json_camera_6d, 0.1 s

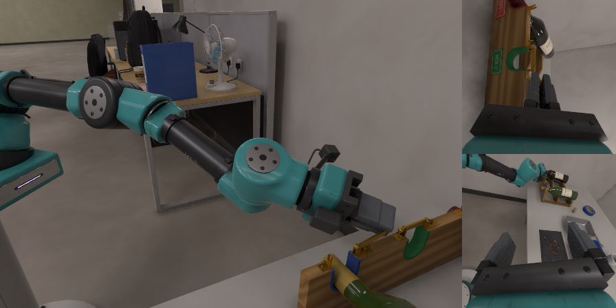R -380 38 274, 93 18 32, 33 -4 -94, 94. L 217 93 430, 92 35 -19, 5 -58 -81, 6. Camera 407, -3 -90 -43
{"right": {"position": [-0.380, 0.038, 0.274], "rotation": [0.157, -0.983, 0.097, 0.329, -0.041, -0.943], "gripper": 0.094}, "left": {"position": [0.217, 0.093, 0.430], "rotation": [0.399, -0.733, 0.551, 0.053, -0.581, -0.812], "gripper": 0.006}}

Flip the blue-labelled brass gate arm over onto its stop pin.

{"right": {"position": [-0.380, 0.039, 0.274], "rotation": [0.157, -0.983, 0.097, 0.329, -0.040, -0.943], "gripper": 0.094}, "left": {"position": [0.217, 0.096, 0.430], "rotation": [0.402, -0.734, 0.548, 0.055, -0.578, -0.814], "gripper": 0.005}}
